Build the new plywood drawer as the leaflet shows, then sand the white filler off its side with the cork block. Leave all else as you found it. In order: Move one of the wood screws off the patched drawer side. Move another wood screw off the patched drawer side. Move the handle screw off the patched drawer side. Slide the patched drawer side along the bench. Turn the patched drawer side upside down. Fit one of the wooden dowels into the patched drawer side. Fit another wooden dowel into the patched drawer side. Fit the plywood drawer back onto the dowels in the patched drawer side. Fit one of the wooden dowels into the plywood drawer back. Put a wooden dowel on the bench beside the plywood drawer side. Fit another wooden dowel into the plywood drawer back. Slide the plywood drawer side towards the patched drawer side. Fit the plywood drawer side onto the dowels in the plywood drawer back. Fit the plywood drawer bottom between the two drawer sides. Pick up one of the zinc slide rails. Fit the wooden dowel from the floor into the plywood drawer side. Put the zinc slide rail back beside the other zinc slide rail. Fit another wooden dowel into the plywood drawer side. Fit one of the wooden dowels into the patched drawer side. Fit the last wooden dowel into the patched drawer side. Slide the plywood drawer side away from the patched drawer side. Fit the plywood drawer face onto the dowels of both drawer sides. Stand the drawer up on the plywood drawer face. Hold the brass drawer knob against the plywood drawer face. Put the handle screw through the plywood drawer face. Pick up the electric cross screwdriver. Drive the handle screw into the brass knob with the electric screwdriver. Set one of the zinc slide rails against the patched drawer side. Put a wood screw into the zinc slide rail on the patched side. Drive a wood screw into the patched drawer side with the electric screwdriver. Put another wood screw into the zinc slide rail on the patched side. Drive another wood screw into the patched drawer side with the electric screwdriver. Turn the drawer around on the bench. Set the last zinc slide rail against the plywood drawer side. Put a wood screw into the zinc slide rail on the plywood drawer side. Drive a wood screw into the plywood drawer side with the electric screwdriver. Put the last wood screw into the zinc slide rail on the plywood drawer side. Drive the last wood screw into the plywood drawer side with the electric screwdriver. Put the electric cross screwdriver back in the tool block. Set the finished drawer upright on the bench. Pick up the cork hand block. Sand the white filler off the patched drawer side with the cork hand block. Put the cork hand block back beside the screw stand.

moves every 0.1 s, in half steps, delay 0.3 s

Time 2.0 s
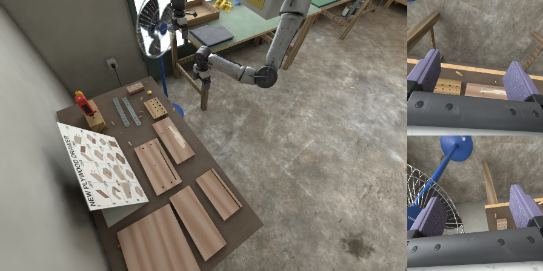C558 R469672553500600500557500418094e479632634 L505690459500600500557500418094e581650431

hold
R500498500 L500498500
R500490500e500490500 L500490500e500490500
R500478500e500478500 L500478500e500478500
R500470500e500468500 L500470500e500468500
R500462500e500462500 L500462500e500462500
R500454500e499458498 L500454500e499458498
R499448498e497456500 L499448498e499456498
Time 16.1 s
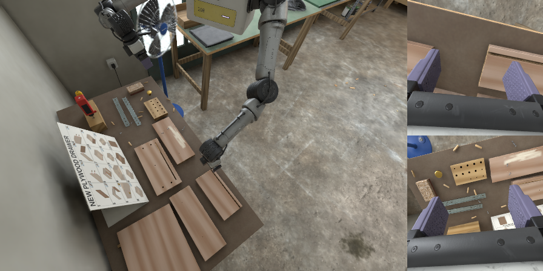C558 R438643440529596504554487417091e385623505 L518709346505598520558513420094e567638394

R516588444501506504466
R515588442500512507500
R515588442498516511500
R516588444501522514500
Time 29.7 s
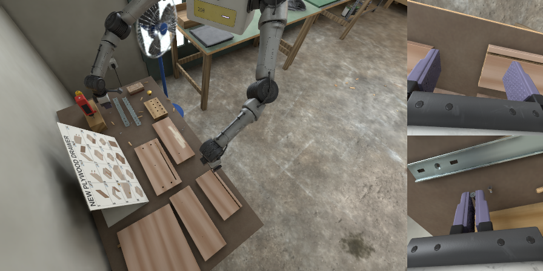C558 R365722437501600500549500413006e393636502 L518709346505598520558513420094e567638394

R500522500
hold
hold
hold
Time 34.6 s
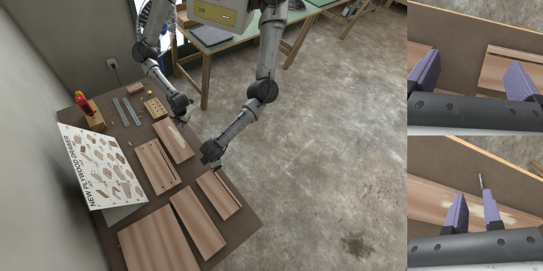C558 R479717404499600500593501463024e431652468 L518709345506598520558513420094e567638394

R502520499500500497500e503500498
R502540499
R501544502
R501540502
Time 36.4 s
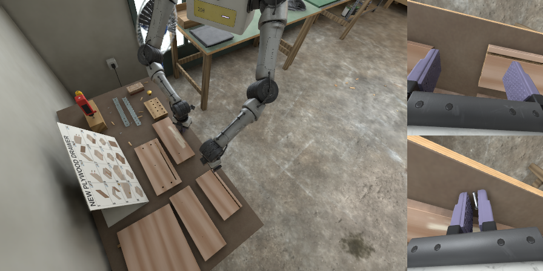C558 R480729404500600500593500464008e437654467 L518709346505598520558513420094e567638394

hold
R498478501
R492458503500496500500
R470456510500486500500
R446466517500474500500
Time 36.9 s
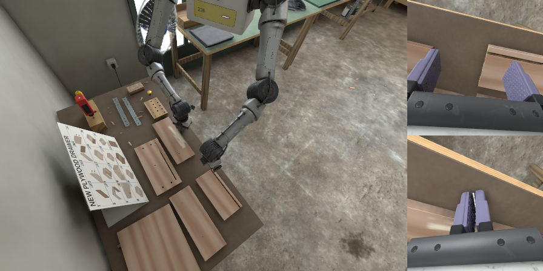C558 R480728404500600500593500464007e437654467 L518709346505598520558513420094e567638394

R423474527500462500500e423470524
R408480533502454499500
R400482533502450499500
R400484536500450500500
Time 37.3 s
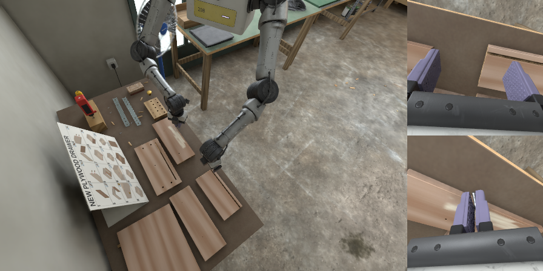C558 R472720407500600500597499477007e428652470 L518709345505598520558513420094e567638394

R402482535500450500500
R402484535500452500500
R402492535500452500500e439456542
R402502539500450500500
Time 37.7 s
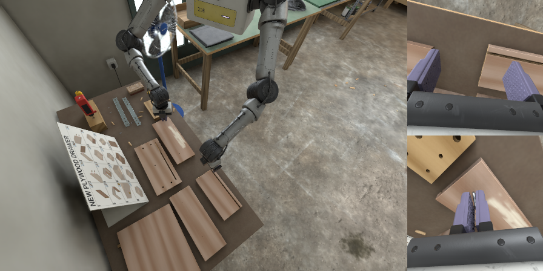C558 R451716414501600500599499514007e410644478 L518709345505598520558513420094e567638394

R401506541500450500500
R402508542503450500500
R402510542501450502500
R402510539500452500500
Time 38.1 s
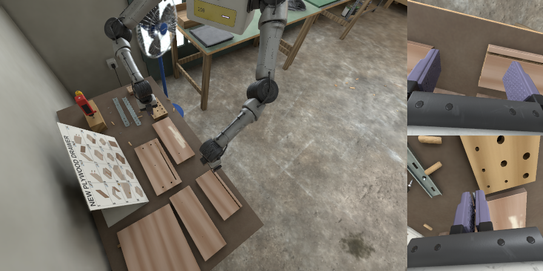C558 R430714422501600500587499548007e397635487 L518709345505598520558513420094e567638394

R402510539500456500500
R402508539500464500500
R402508539500476500500e478474534
R402510542500488500500
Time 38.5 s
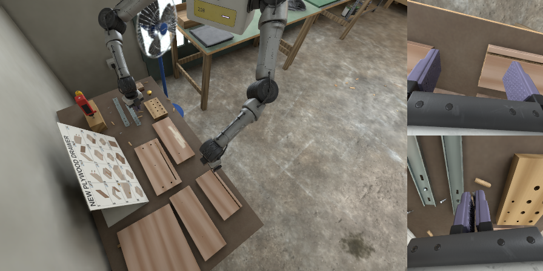C558 R409717431500600501565499576007e390629497 L518709346505598520558513420094e567638394

R404510541
R404510541
R404508541
R401508541498500501500
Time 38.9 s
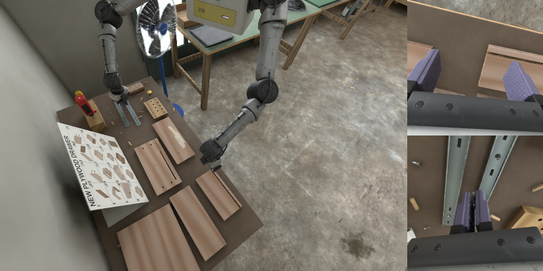C558 R388719440500600501552499585007e385624504 L518709346505598520558513420094e568638394

R402508539
R408512537
R430516529
R454522519
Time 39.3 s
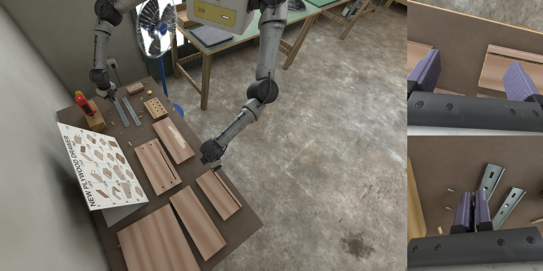C558 R370720447500600501552499585007e384623509 L518709346505598520558513420094e568638394

R479530508e513516478
R497532502
R502520499
hold
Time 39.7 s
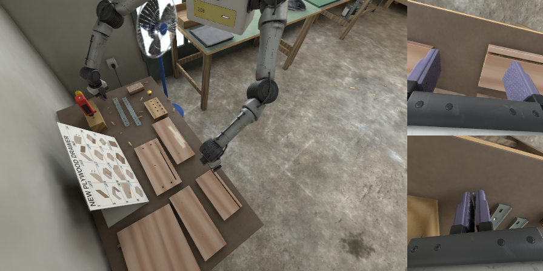C558 R354725454500600501552499585007e385626509 L518709346505598520558513420094e568638394

hold
hold
hold
hold
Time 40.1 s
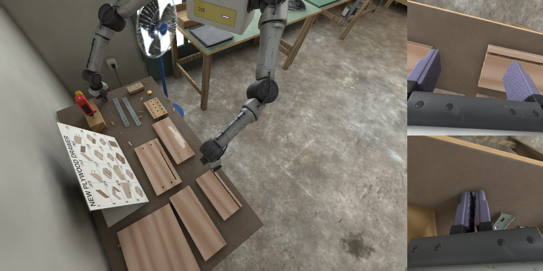C558 R354728454500600501552499585007e387628506 L518709346505598520558513420094e567638394

R500500500500500500512
hold
hold
hold
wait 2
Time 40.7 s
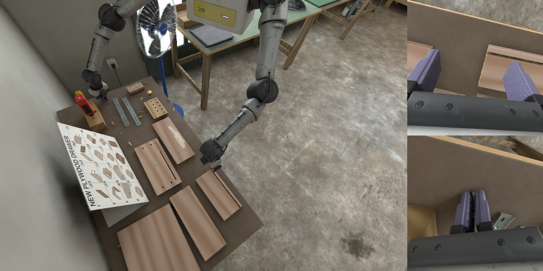C558 R354728454500600501552499585011e387628506 L518709346505598520558513420094e567638394

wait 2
L489502505499514506460
L477502509495530511460
L463504517490548517460
L454506522488562521500
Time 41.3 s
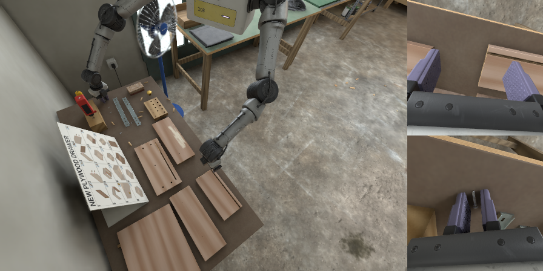C558 R354728454500600501552499585019e387628506 L518709346505598520557513419094e567638394

L449508522487568522500
L448506521485570523460
L449504522483570520460
L449504522481568519460
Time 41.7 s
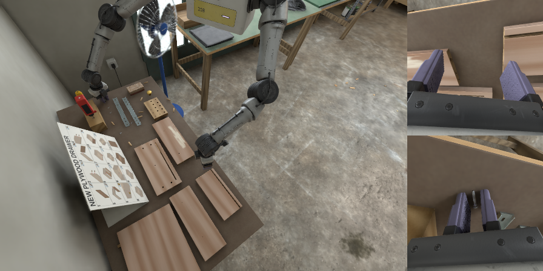C558 R354728454500600501552499585019e387628506 L509710349498599512521512403081e569640395

L448506523480568517460
L448506523476568515460
L449504522475568513460e497500500
L449504522474568512500
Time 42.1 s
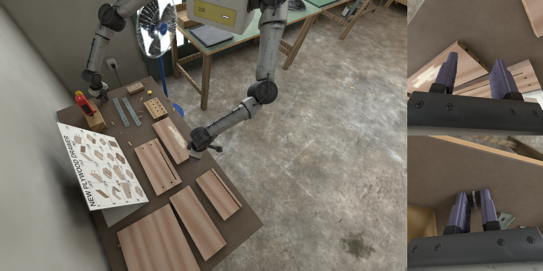C558 R354728454500600501552499585019e387628506 L498711354487599502469498405045e569642397

L449504522470566510500
L448504523469566508500
L448504523468566506500
L448504521466566505500
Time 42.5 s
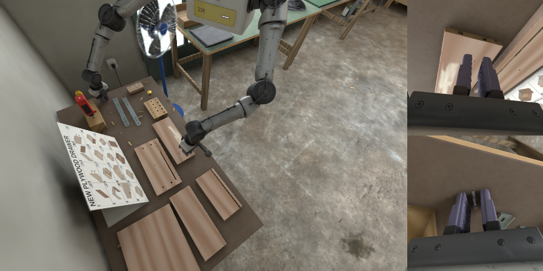C558 R354728454500600501552499585019e387628506 L487712359477597492428478435009e568642397

L449504522465564503500
L449502522464562502500
L449502522460562500500
L449504522459562498500
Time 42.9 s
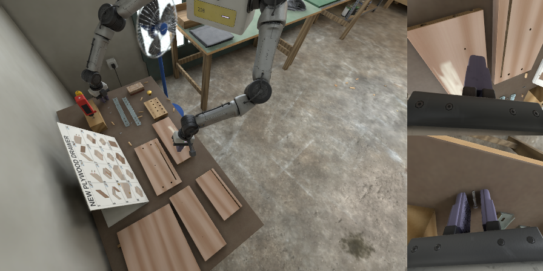C558 R354728454500600501552499585019e387628506 L477713363468593484409465477000e564643398

L448504523458560496500
L449502522456558495500
L449502522455556493500
L452504523454554492500
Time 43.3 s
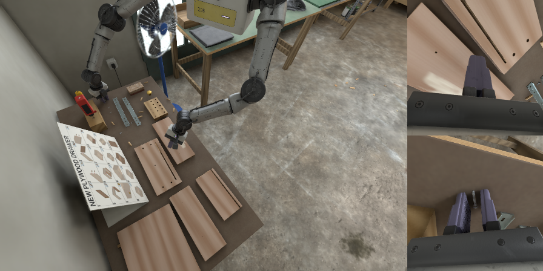C558 R354728454500600501552499585019e387628506 L465714369457587474413468537000e559642398

L460502520462544493500
L472502513474530495500
L486500505486516498500
hold
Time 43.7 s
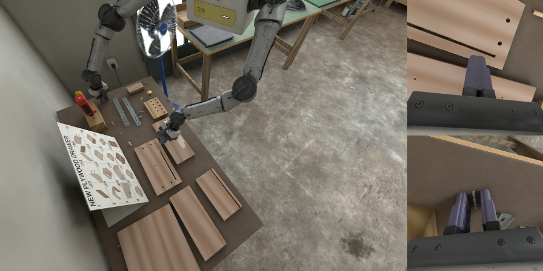C558 R354728454500600501552499585019e387628506 L454714373449579465435492576000e551641399

hold
hold
L502522499
L502542499
L501542502
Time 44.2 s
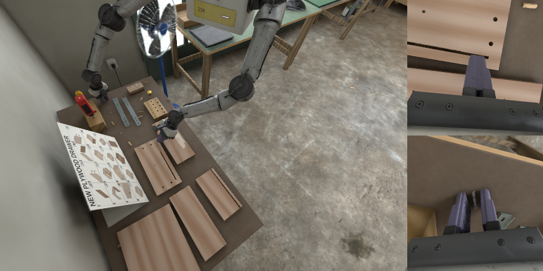C558 R354728454500600501552499585019e387628506 L452714375447577464444500583000e548640400

L504530505
L517516510
L530506520
L539504526
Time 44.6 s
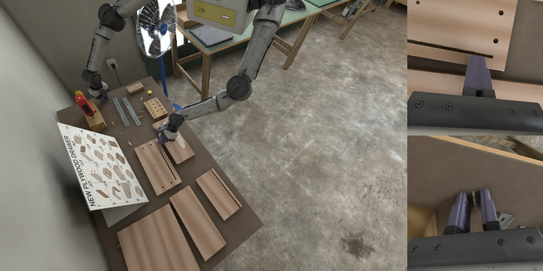C558 R354728454500600501552499585019e387628506 L452721375447577464443500583000e545643403

L542504526
L543504528
L540506528
L527506520
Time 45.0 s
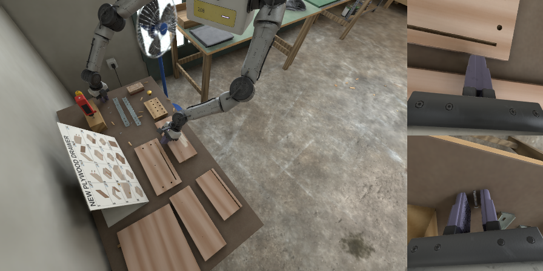C558 R353728454500600501552500585019e387628506 L457722378447576464444500583000e551645403

hold
L504504502
hold
L503504500
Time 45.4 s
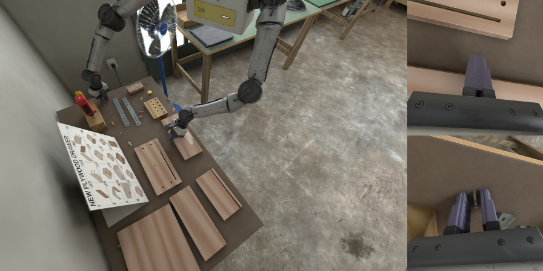C558 R354728454500600501552499585019e387628506 L464722382446576463444500583000e559647403

L495510494
L489514488
L498510494
L513502508
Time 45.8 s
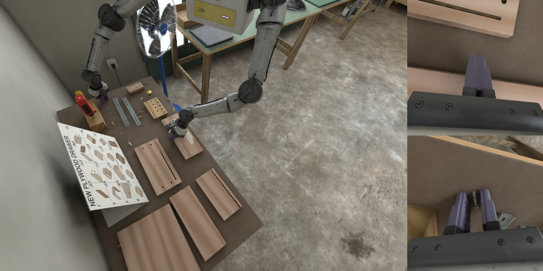C558 R353728454500600501552499585019e387628506 L464723382447576464444500583000e559647403

L529500519
L537504523
L539504526
L539504526
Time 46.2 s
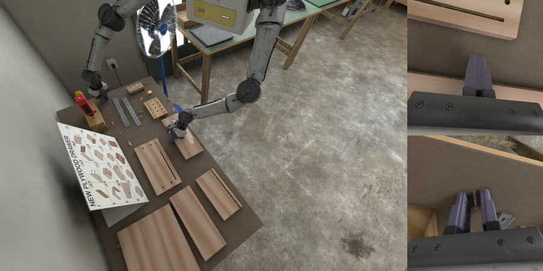C558 R353728454500600501552499585019e387628506 L463724381447577464443500582000e559647403

L539504526
L537504523
L525506517
L510504507
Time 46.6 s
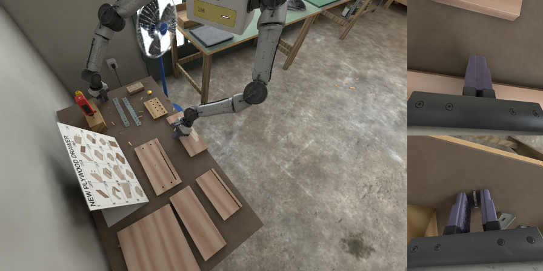C558 R353728454500600501552500585019e387628506 L471724386447576464444500583000e567649403

hold
hold
L504490502
L504476502499500498540
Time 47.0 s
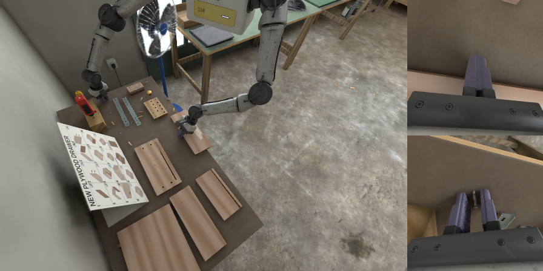C558 R354728454500600501552499585019e387628506 L475724389447576464444500583000e572650403

L507460502492502499540
L513456508483508497540
L533470518465516496540
L550486528448524493539
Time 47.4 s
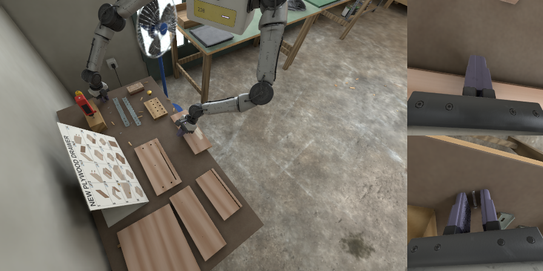C558 R354728454500600501552499585019e387628506 L476722390447577463443500582000e573649402

L559496536438526491500
R500500500 L559496536436528490500
L556494536434528491500
L558494535435528493500
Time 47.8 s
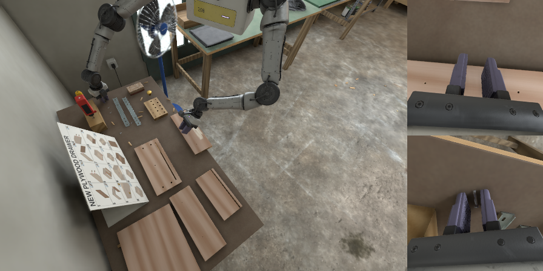C558 R354728454500600501552499585019e387628506 L482715393445568452453523585029e580648402

L556498539437528492500
L553502538436528490500
L546514533436528490500
L537528527436528490500
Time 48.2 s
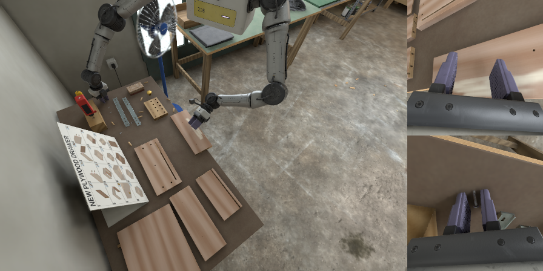C558 R354728454500600501552499585019e387628506 L495714401437545437473564572050e590651407

L529542523436528490500e481520519
L523552521440528492500
L515546517451524494500
L511534512464516494500
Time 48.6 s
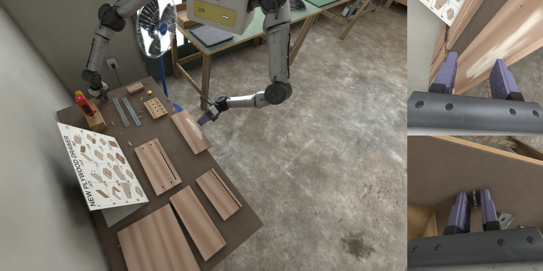C558 R354728454500600501552499585019e387628506 L505717408426519436491592538050e594654411

L506518505480508497500
hold
hold
hold
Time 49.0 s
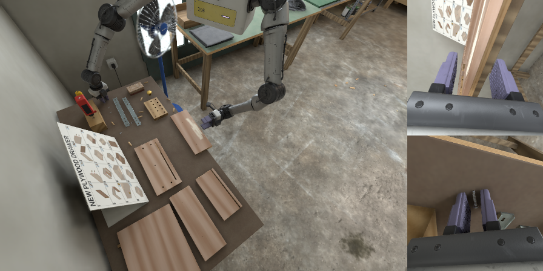C558 R354728454500600501552499585019e387628506 L509726411416500446499600502050e588658415

L492500493
L481500487
L469498481500500497500
L463498477
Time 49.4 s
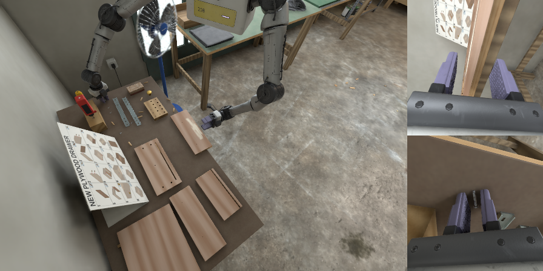C558 R354728454500600501552499585019e387628506 L509727412415499447499600500050e588659416

L465500479
L467500479
L469500481
L470500480
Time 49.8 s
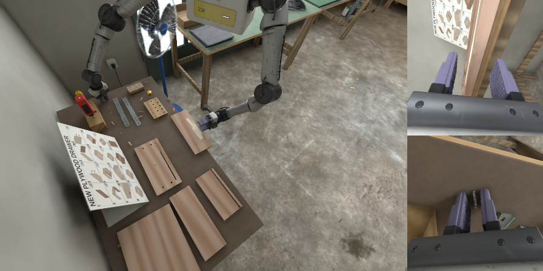C558 R354728454500600501552499585019e387628506 L502727407415501447501600500050e584659415

L482500489
hold
hold
L500500500500498500460
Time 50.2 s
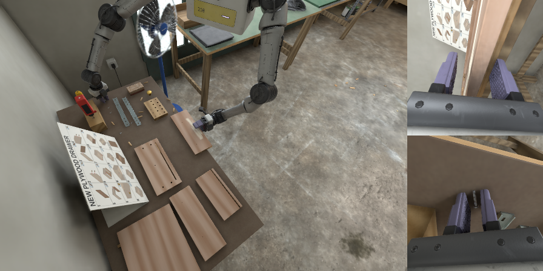C558 R353728454500600501552499585019e387628506 L496727403415500447501600500050e579659414

L500500500500498500460
L500500500500500500460
hold
L500500500500500500460
